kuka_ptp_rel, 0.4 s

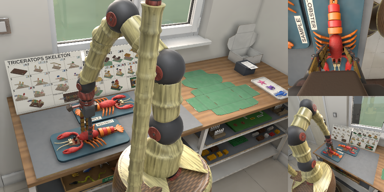R joints -5 7 45 104 0 24 109, 471 36 71, 0 0 -100, -97 26 0, 62. Torso joints 212. Base. Camera -407 604 1000, 56 -61 -56, -69 -72 9

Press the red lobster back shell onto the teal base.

PTP_REL {A1 0.00, A2 -5.08, A3 -3.10, A4 2.53, A5 -0.05, A6 5.64, A7 0.06}
